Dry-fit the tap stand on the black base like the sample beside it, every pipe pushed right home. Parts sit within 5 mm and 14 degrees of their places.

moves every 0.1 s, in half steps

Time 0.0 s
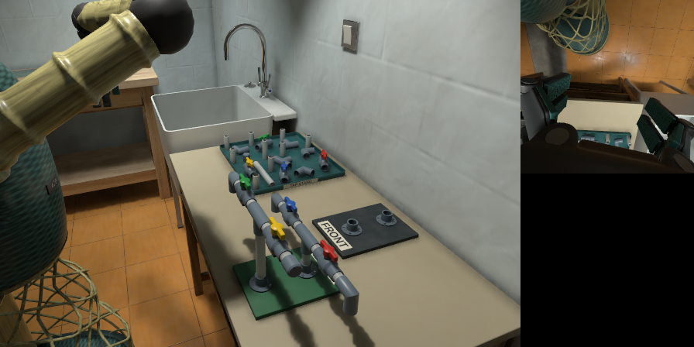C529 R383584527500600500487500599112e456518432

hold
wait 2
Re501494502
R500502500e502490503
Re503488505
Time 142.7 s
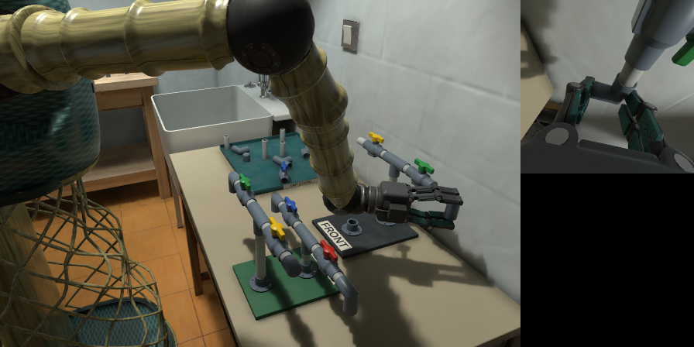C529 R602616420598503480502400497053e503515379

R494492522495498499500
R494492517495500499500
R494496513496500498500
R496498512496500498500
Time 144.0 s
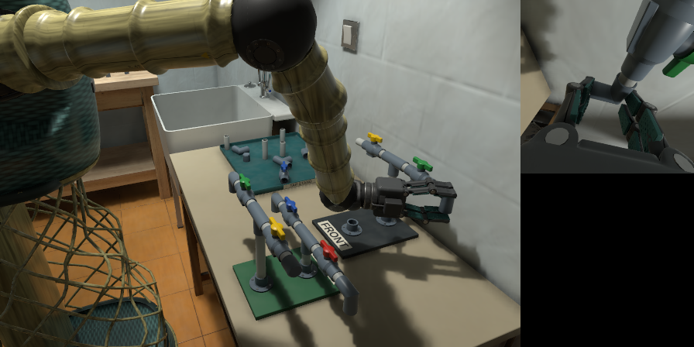C529 R601616424598501480501400499053e504515382

R499508503508500505500
R499508503508498505500
R497506499507498503534
R497504499505500501500
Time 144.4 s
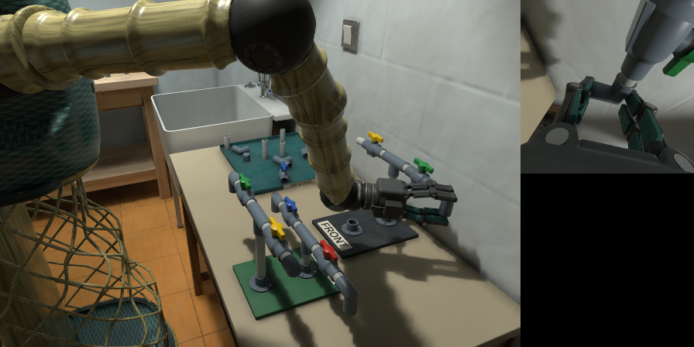C529 R601617424598505481504400494059e504516380

hold
R500500500503500501500
hold
hold
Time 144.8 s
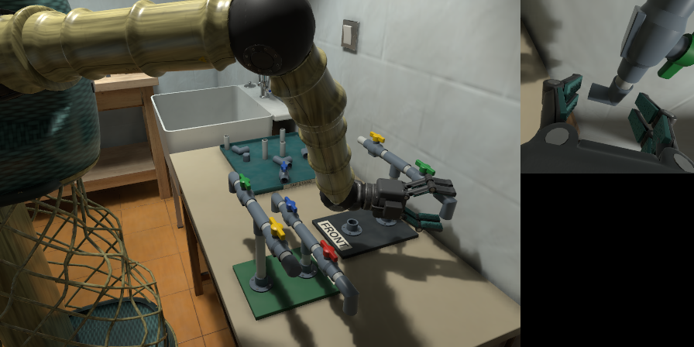C529 R601618423598506481504400492087e504516379

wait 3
R499500503
hold
R499500503
R499500503
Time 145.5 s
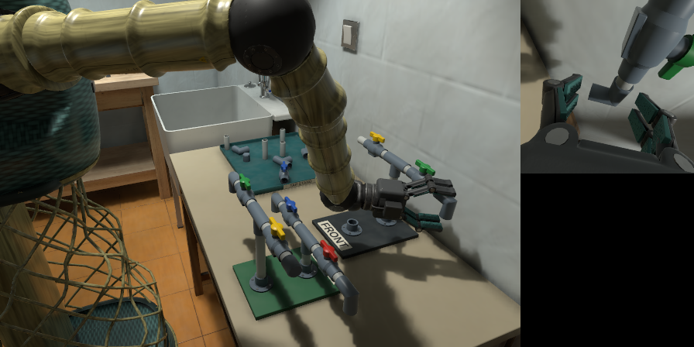C529 R601618424598506481504400492087e504516380

hold
hold
hold
R483480503
R463462508
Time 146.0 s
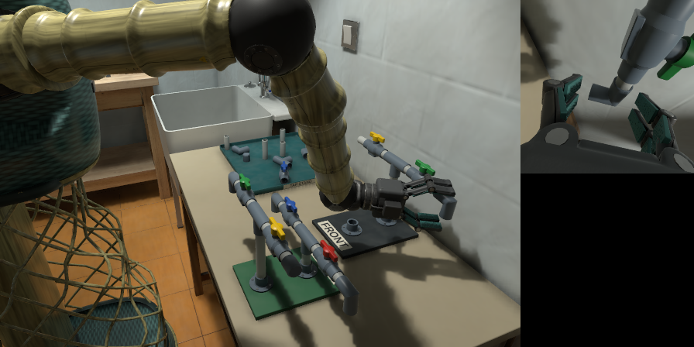C529 R600617424598506481504400492087e503515379

R440452508502498503500
R422454509505494509500
R409460519507490516500
R400464532511488522460
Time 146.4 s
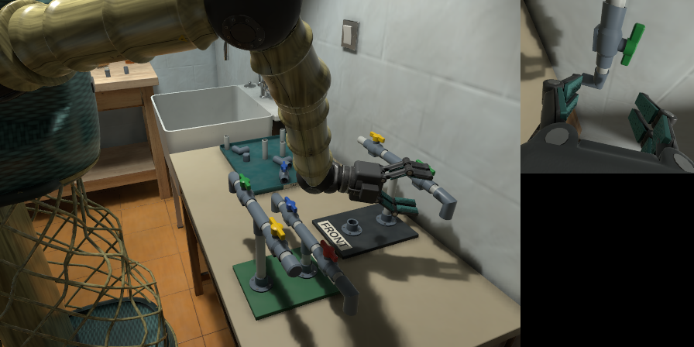C529 R584608427598513485511401489087e497505369

R398472547512488523460e467450459
R400478559513488522460e475456478
R408486571513486522478e483468487
R412494576513486525500
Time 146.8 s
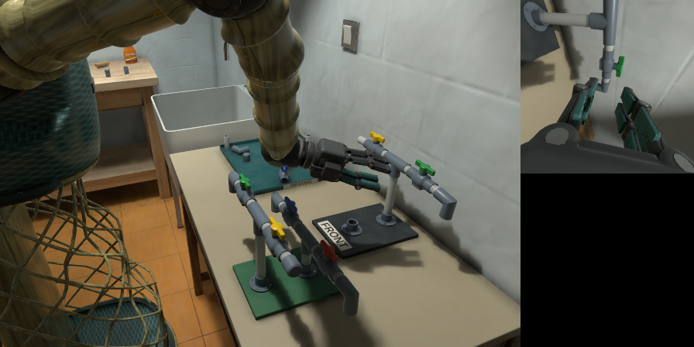C529 R563603439595530497529406482040e492496363

R415500581513486525500
R419504588512486523500
R424508594513486525500
R428510599514486524500
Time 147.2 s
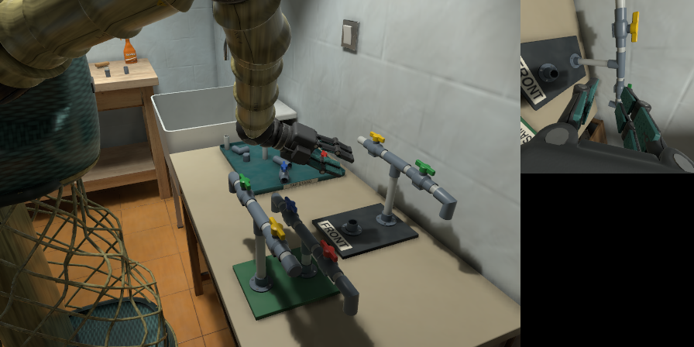C529 R546603456588546509547415477041e492492367

R429512600514486524500
R431516599513486525500
R434518600513486525500
R438520602513486525500
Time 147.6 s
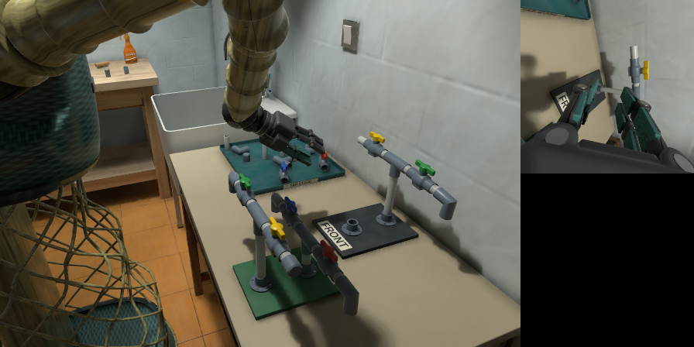C529 R531606477578559522563426475041e497491377

R438522602514484524500
R440524603514484524500
R441526605514484524500
R444526605514486527500
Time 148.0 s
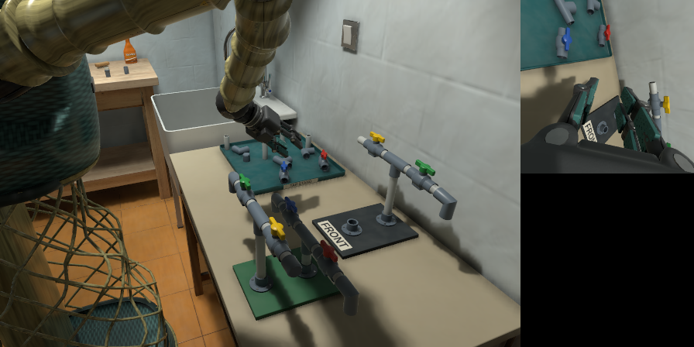C529 R520610496566567534575439475041e502494389

R446526604513486525500
R447528606514486524500
R448530608514486524500
R449530605515484526500
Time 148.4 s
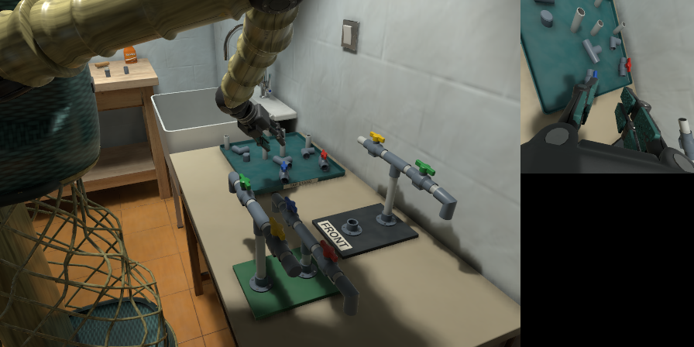C529 R508617521547574547588458479041e506500404

R450532607515484526500
R451532606514486524500
R451534606514486524500
R454536607514486524500
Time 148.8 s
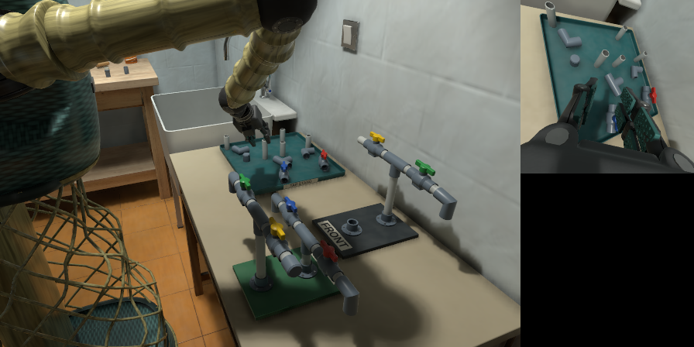C529 R497624543528576559596476485041e510509417

R456538606514486524500
R456540603514486524500
R462542592513486522500
R468542579511488519500
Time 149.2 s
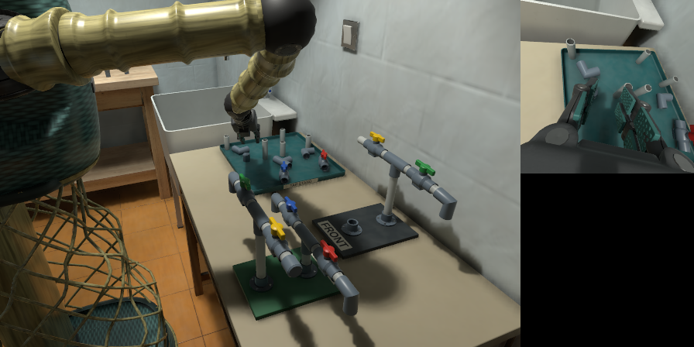C529 R489632564509573567600494493041e511521432

R478534557508492514500
R487526536
R493516516504498502500
R499506505503500501500
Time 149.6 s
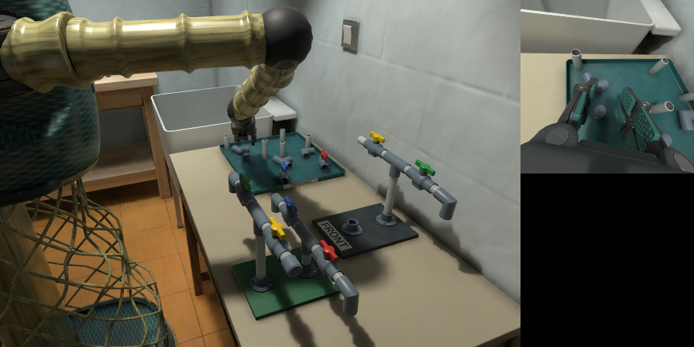C529 R485638573502571570600500497041e511529438

hold
hold
hold
hold
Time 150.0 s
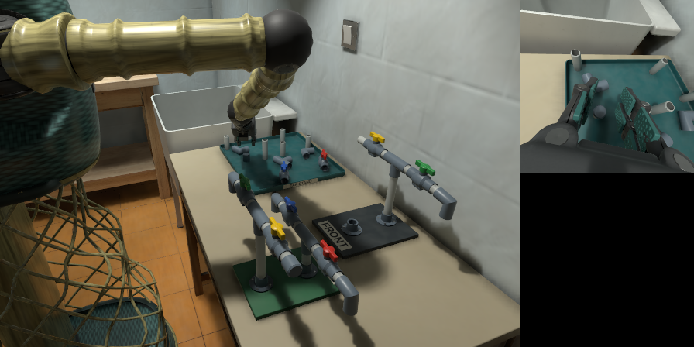C529 R485638573502571571600500497041e511530438

hold
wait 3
R500498500
hold
hold
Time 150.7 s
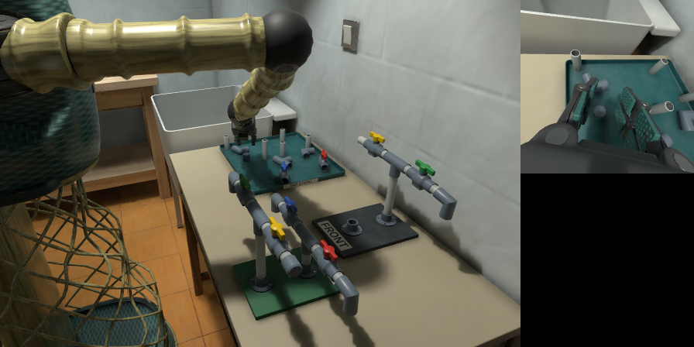C529 R485638573502571571600500497041e511529437

hold
R500524500
R498546501499500498500
R498556501
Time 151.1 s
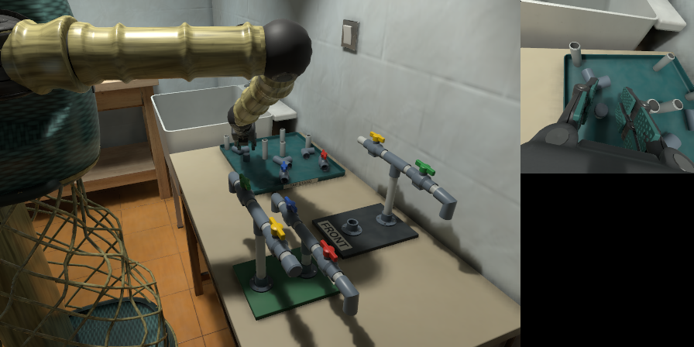C529 R485644573502571570600500497041e511534438

R500550500
R499542498
R500534500
R500520500
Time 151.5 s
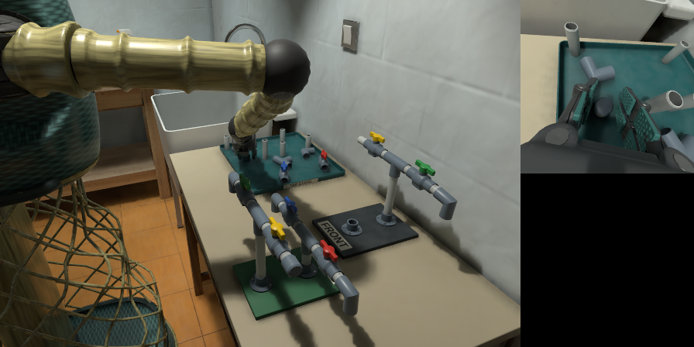C529 R485653573503571570600500497041e510543438

hold
hold
R500500500500498500460
R500500500
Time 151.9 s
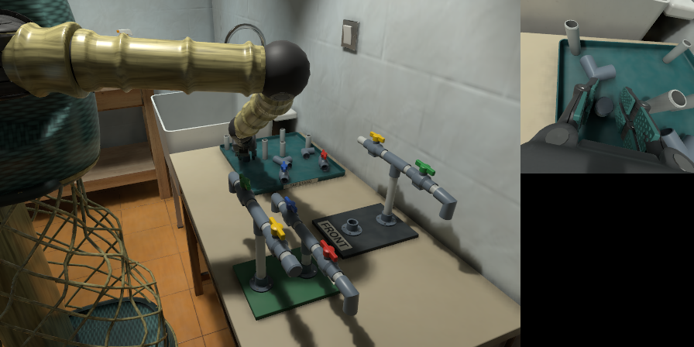C529 R485653573502571570600499497039e510544438

R500500500500500500500
hold
hold
hold
R498476501
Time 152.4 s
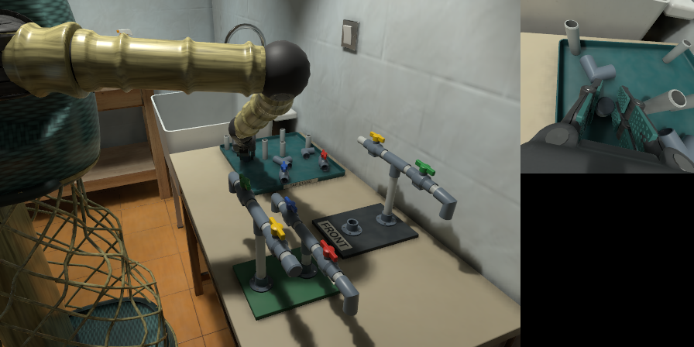C529 R485653573502571570600499497027e510544438

R500450500
R505428497492502495500
R512422493483504491500
R525422487475506485500e484356551
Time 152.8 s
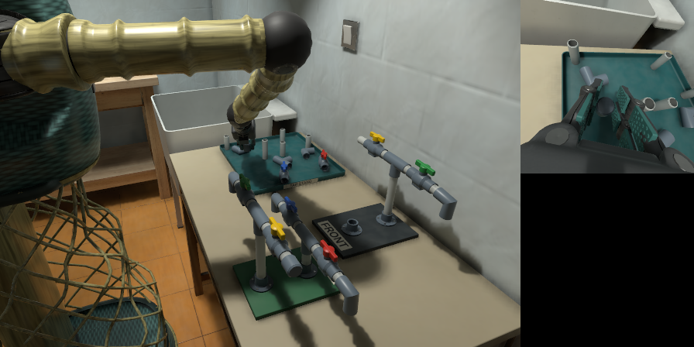C529 R487640572506574567600496496027e510526441

R535428481470506481500e474356550
R548436471467506480500e461352560
R559442467465508481500
R567450465465508481500
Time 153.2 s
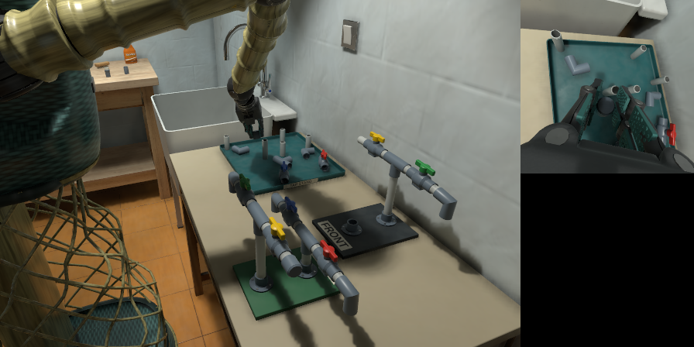C529 R497625567519585549598481494027e503496452

R572460464464508479500
R576466459464508479500
R578474456464508479500
R581478456466508478500
